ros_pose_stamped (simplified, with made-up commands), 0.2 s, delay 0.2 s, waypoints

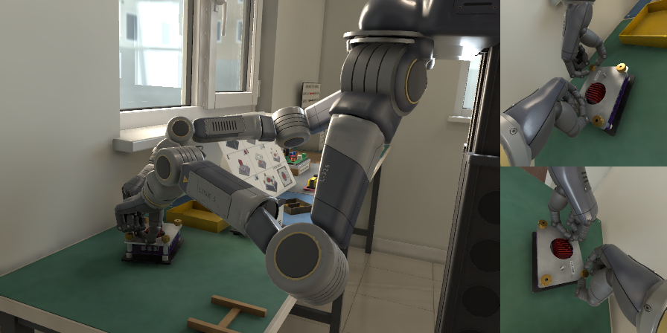R 582 127 41, -1 1 -100, 28 96 1, 10, tips 18 29 106, 18 65 108, 7 44 74, -10 40 66, -21 39 59. L 522 213 38, 11 -3 -99, -94 33 -12, 0, tips 17 -41 104, 20 -51 106, 7 -45 63, -10 -43 56, -22 -42 51. Base. Camera 6 882 386, 38 -90 -21, -92 -40 5
right_pose: {position: {x: 0.5822, y: 0.1269, z: 0.0406}, orientation: {x: -0.140, y: -0.990, z: -0.003, w: 0.003}}
right_gripper: {position: 0.0102}
right_thumb: {thumb_x: 0.0175, thumb_y: 0.0292, thumb_z: 0.1061}
right_index: {index_x: 0.0177, index_y: 0.0653, index_z: 0.1078}
right_middle: {middle_x: 0.0065, middle_y: 0.0437, middle_z: 0.0739}
right_ring: {ring_x: -0.0103, ring_y: 0.0398, ring_z: 0.0659}
right_little: {little_x: -0.0212, little_y: 0.0390, little_z: 0.0594}
left_pose: {position: {x: 0.5217, y: 0.2129, z: 0.0377}, orientation: {x: -0.577, y: 0.814, z: -0.046, w: 0.035}}
left_gripper: {position: 0.0000}
left_thumb: {thumb_x: 0.0167, thumb_y: -0.0412, thumb_z: 0.1035}
left_index: {index_x: 0.0196, index_y: -0.0512, index_z: 0.1057}
left_middle: {middle_x: 0.0066, middle_y: -0.0452, middle_z: 0.0627}
left_ring: {ring_x: -0.0101, ring_y: -0.0427, ring_z: 0.0560}
left_little: {little_x: -0.0220, little_y: -0.0421, little_z: 0.0507}
base: {forward: 0.0000, left: 0.0000, turn_left: 0.000}

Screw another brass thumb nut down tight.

right_pose: {position: {x: 0.5834, y: 0.1278, z: 0.0403}, orientation: {x: -0.085, y: -0.996, z: -0.003, w: 0.004}}
right_gripper: {position: 0.0110}
right_thumb: {thumb_x: 0.0167, thumb_y: 0.0284, thumb_z: 0.1058}
right_index: {index_x: 0.0179, index_y: 0.0644, index_z: 0.1074}
right_middle: {middle_x: 0.0065, middle_y: 0.0440, middle_z: 0.0732}
right_ring: {ring_x: -0.0103, ring_y: 0.0397, ring_z: 0.0658}
right_little: {little_x: -0.0216, little_y: 0.0388, little_z: 0.0595}
left_pose: {position: {x: 0.5198, y: 0.2142, z: 0.0246}, orientation: {x: -0.578, y: 0.815, z: -0.037, w: 0.030}}
left_thumb: {thumb_x: 0.0181, thumb_y: -0.0459, thumb_z: 0.1037}
left_index: {index_x: 0.0206, index_y: -0.0451, index_z: 0.1040}
left_middle: {middle_x: 0.0066, middle_y: -0.0448, middle_z: 0.0634}
left_ring: {ring_x: -0.0101, ring_y: -0.0416, ring_z: 0.0570}
left_little: {little_x: -0.0217, little_y: -0.0421, little_z: 0.0505}
base: {forward: -0.0002, left: 0.0001, turn_left: 0.000}
